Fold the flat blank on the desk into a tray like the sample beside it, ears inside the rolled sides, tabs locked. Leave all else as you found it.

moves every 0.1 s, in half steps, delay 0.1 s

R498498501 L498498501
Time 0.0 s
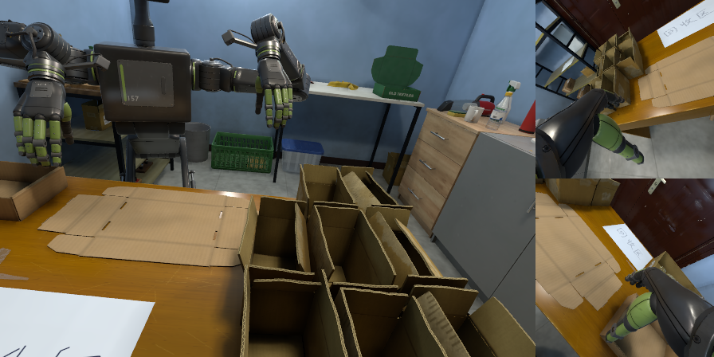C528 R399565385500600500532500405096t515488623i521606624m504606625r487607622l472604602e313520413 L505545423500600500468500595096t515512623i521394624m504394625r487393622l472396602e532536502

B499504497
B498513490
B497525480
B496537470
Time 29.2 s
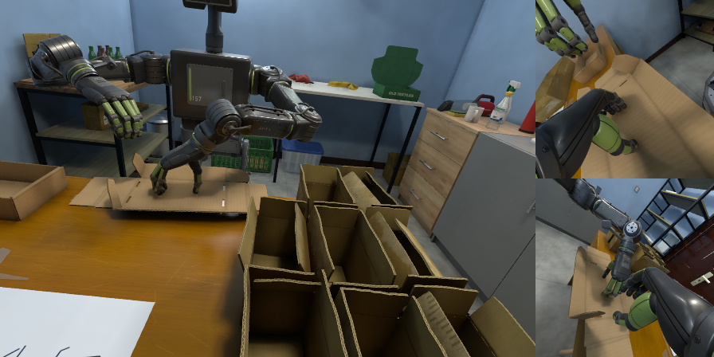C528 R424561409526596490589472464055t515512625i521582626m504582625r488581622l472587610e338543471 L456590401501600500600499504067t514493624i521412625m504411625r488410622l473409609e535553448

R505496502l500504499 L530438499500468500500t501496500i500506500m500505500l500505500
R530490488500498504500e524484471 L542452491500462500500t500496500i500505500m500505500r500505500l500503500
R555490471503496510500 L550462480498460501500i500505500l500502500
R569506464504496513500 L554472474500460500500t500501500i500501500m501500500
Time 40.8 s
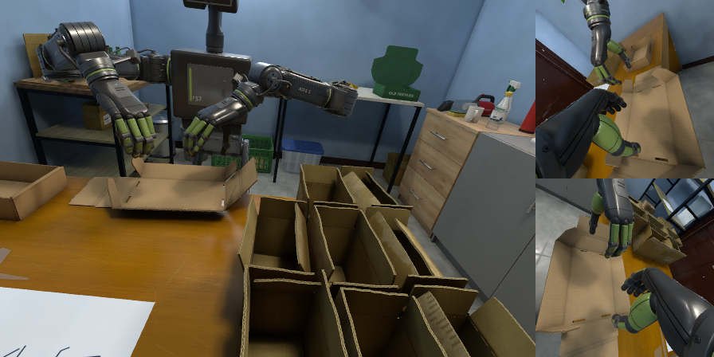C528 R431560390496600504588505453050t515514624i521579626m504579625r488580622l473582609e362530452 L469567403487599492584516552074t515498624i521409626m504409625r488408622l473407608e559537460

R412494460503518505500 L473550486504502494500
R414516464503516505500 L480552490503502492500
R425540467502516504500 L486550493503504492500
R438554472502516504500 L489546496505504491500
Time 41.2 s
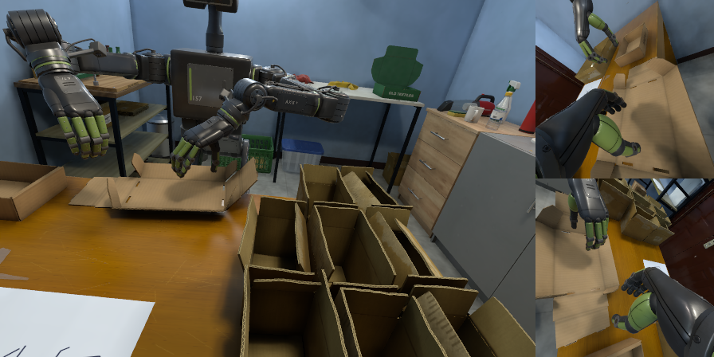C528 R411564381494600507581509441050t515514624i521579626m504579625r488580622l473582609e358530454 L465580401493600496586508550074t515498624i521409626m504409625r488408622l473407608e553541455

R455568480501516506500 L492544497505504491500e478508486
R470570488501516506500 L496536497504504494500e484502490
R484568494502516504500 L498530501504502494500e485508492
R496564500502518504500 L499522503504502494500e485508492
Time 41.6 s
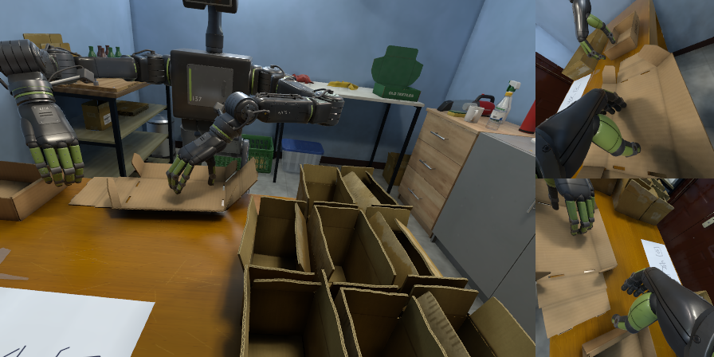C528 R405578378491599510573513433050t515514624i521579626m504579625r488580622l473582609e356537455 L464588400498600499588502548074t515498624i521409626m504409625r488408622l473407608e550543453

R501554502502518504500 L499510503502502495500
R504546503502516504500 L501504502
R504524503 L501496502500500500500
hold
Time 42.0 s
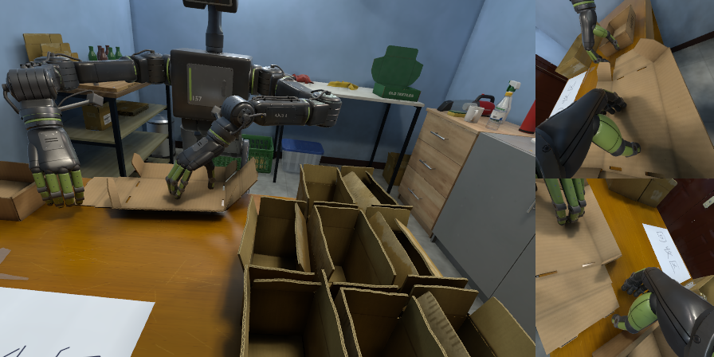C528 R405588378490599512565515426050t515514624i521579626m504579625r488580622l473582609e356540455 L464589400500600500588500547074t515498624i521409626m504409625r488408622l473407608e549543452

hold
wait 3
R500496504 L502500499
hold
R501496502
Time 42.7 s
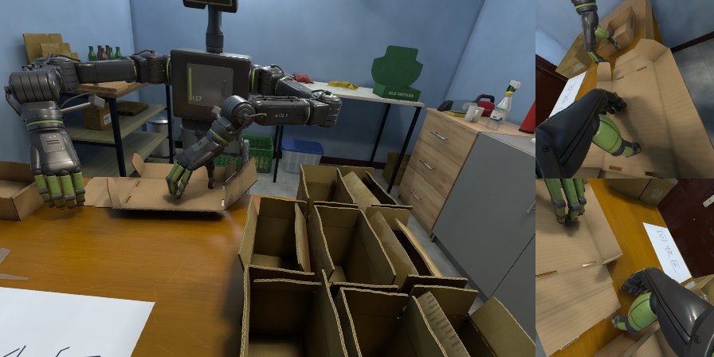C528 R405588379490599512566515426050t515514624i521579626m504579625r488580622l473582609e355540456 L464589400500600500588500547074t515498624i521409626m504409625r488408622l473407608e549543452

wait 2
R501500502
R500512504 L499506503
R498524505 L496514502
R498520505 L498512501
